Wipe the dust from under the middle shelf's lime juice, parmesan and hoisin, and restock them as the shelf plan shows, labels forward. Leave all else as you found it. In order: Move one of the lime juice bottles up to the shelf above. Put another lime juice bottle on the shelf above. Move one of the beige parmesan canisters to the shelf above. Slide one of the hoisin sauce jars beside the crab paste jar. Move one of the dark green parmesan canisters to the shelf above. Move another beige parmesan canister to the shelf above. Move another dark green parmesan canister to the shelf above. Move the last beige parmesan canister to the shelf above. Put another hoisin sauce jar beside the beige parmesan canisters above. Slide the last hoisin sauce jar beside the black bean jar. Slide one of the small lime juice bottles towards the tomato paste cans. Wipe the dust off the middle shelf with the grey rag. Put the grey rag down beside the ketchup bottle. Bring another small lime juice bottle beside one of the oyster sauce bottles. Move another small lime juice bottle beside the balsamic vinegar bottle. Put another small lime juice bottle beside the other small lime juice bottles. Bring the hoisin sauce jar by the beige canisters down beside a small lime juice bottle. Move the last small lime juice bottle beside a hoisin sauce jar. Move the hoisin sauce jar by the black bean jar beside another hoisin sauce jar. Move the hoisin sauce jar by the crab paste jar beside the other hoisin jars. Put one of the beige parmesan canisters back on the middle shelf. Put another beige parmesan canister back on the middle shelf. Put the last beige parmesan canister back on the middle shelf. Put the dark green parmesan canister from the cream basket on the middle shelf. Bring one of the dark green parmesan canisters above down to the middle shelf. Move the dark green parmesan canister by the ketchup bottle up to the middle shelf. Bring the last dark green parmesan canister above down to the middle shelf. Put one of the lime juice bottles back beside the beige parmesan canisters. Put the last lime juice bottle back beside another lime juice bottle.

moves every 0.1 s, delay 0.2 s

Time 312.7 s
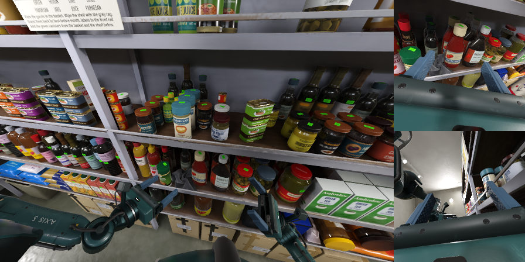C535 R542597305437426522533500594100e587615221 L472612323555526579582499443091e378558280 E510535

B491502535
B490503541
B489504547
B487504553
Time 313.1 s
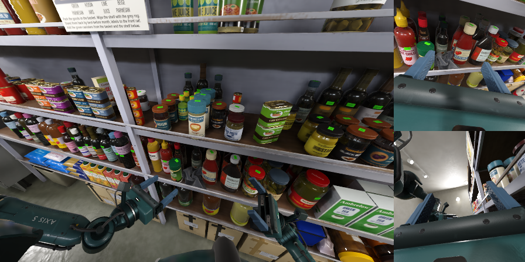C535 R542597305437426522533500594100e587615222 L472612323555526579582500443091e377558279 E510535

B485503558
B484504563
B483504567
B483504570
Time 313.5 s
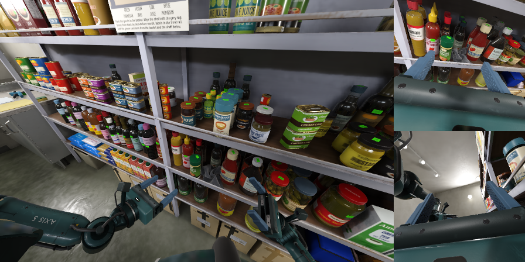C535 R542597305437426522533500594100e587615222 L472612323555526579582500443091e377558279 E510535

B482504574
B481505577
B480505579
B480505580
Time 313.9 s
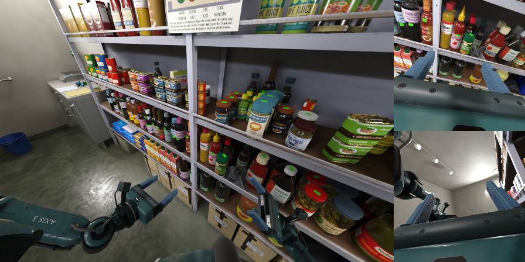C535 R542597305437426522533500594100e587615222 L472612323555526579582500443091e377558279 E510535

L500500500 B480505582
B479505582
B479505582
B479505582
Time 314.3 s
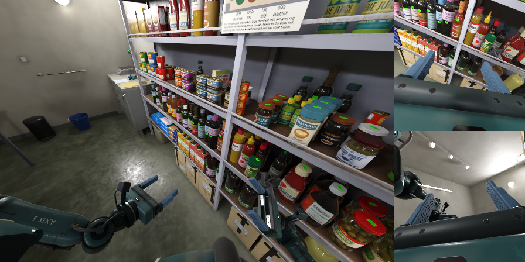C535 R542597305437426522533500594100e587615222 L472612323555526579582499443091e377558279 E510535

B480505581
B480504579
B481504577
B482505575
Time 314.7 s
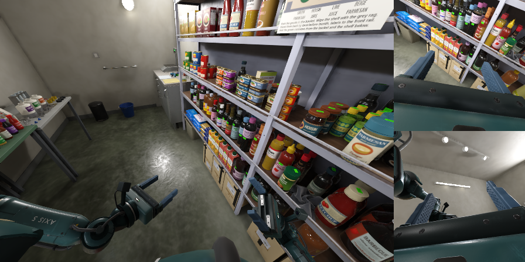C535 R542597305437426522533500594100e587615222 L472612323555526579582499443091e378558279 E510535

B482505572
B483504568
B484504563
B485504559
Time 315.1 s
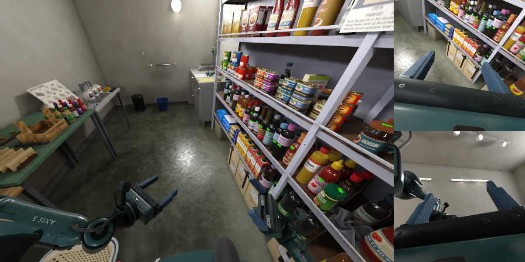C535 R542597305437426522533500594100e588615222 L472612323555526579582499443091e378558279 E510535

B487503554
B488503549
B489503543
B491503537
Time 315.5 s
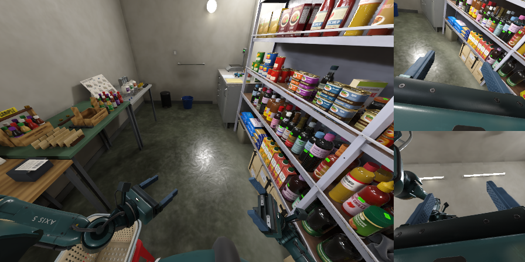C535 R542597305437426522533500594100e587615222 L472612323555526579582499443091e377558279 E510535

B493502531
B494502525
B495501518
B497501511
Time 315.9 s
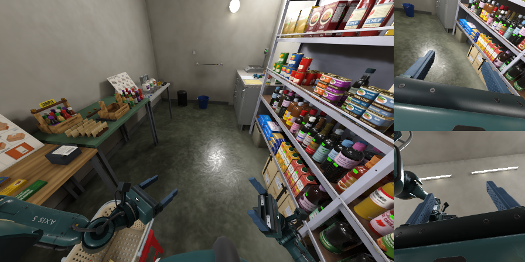C535 R542597305437426522533500594100e587615222 L472612323555526579582499443091e377558279 E510535

hold
hold
hold
hold
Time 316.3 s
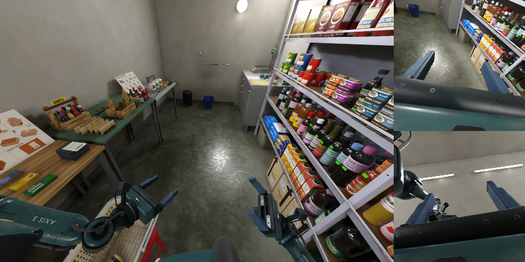C535 R542597305437426522533500594100e587615222 L472612323555526579582499443091e377558279 E510535

hold
L500502499502502502500
L500505498504504505500
L499508497506507508500
L499510495508509510500
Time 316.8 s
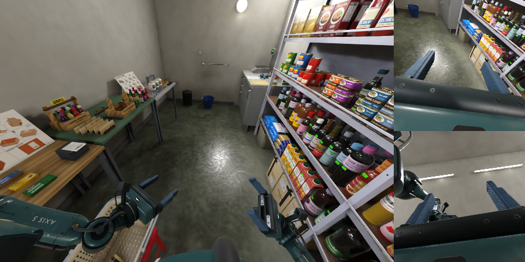C535 R542597305437426522533500594100e587615222 L472612323556526579581503441091e377558279 E510535

L498511494509510511500
L498512493509511512500e496501491
L497514492508511513500e496500492
L496515492508510513500
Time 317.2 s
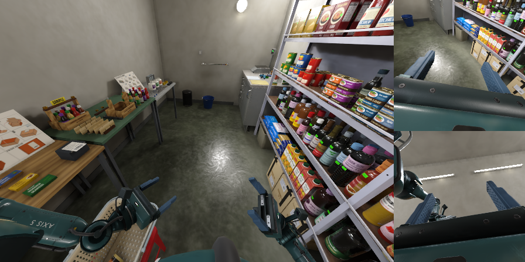C535 R542597305437426522533500594100e587615222 L471617321563526573570522432091e376558276 E510535

L496514492508510512500
L495516491508511512500
L494517490508511512500
L493517489507511512500e497500492
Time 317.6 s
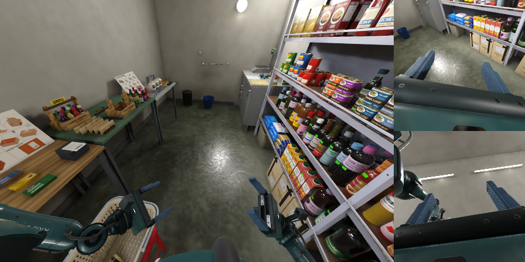C535 R542597305437426522533500594100e587615222 L469623317569530566552543426091e375557275 E510535

L493517489507511513500
L491519489507511513500
L490519489507511513500
L489519488507511513500
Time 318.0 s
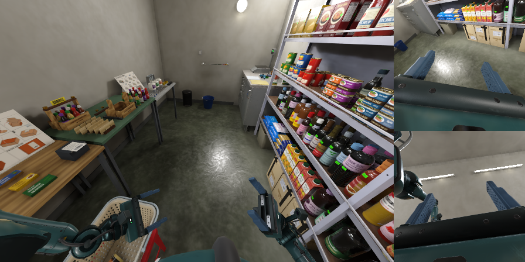C535 R542597305437426522533500594100e587615222 L466631312573537558529560426091e374558272 E510535

L489519487506512512500
L488520487506512512500
L486520487506511513500
L485520487506512513500
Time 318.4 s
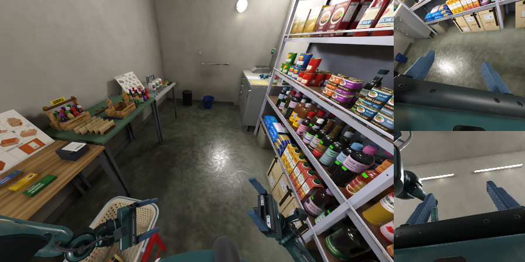C535 R542597305437426522533500594100e587615222 L461641306574547548500572430091e374557271 E510535

L483520487506512513500
L483520486505512513500
L482520485505512512500
L481519486505512512500
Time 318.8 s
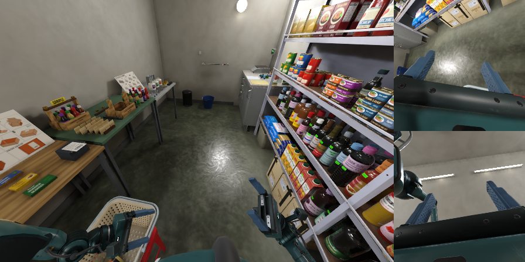C535 R542597305437426522533500594100e587615222 L454649300572556540476575438091e373556269 E510535

L479519486504512513500
L478519485504513513500
L476519486504513513500
L475518486503513512500e497498492
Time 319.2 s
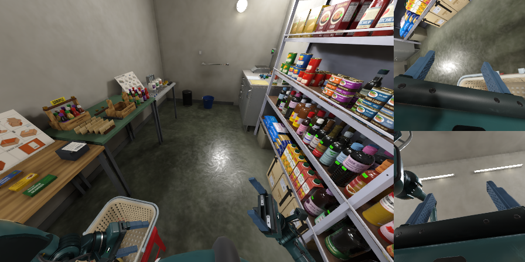C535 R542597305437426522533500594100e587615222 L446657294567567531451572451091e372555268 E510535

L474517486503513512500e498499494
L473517486503513513500
L473515487503513512500
L472515486503513512500
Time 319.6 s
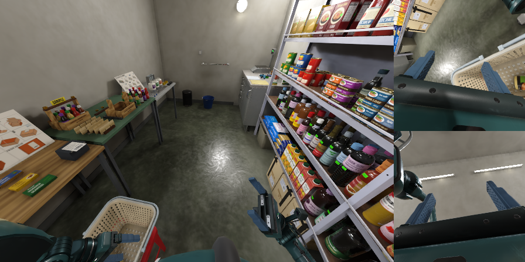C535 R542597305437426522533500594100e587615222 L434665287559578522429563467091e371555266 E510535

L470514487503513513500
L470513486502513512500
L469512487501513512500
L468512487501514512500
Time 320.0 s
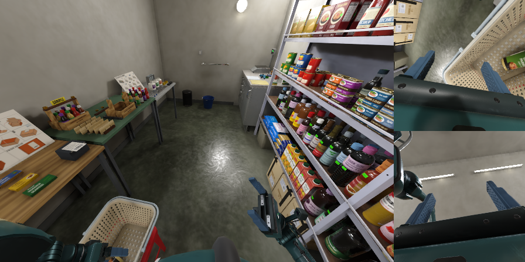C535 R542597305437426522533500594100e587615222 L421672281547587515414549486091e371553264 E510535

L466511487501514512500
L466509488501514512500
L465508488500514513500
L466507488500514512500
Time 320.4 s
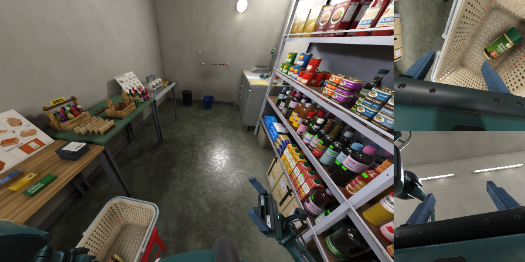C535 R542597305437426522533500594100e587615222 L407677275532594508405532506091e371552264 E510535

L465505489500514512500e499498494
L465504489499513512500e499498490
L465503489499513511500
L467501491499513510500
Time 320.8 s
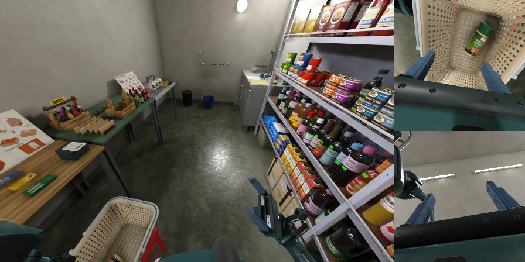C535 R542597305437426522533500594100e587615222 L391679270515599503405514527091e370551262 E510535

L475500495499510508500
L483500496499506506500
L491500497500503504500
L497500499
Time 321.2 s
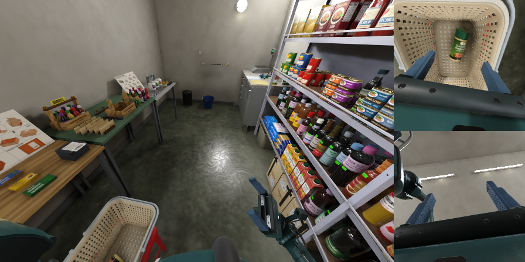C535 R542597305437426522533500594100e587615222 L379680267502600500410502543091e370551260 E510535

L500500500500500500500
L500500501
hold
hold
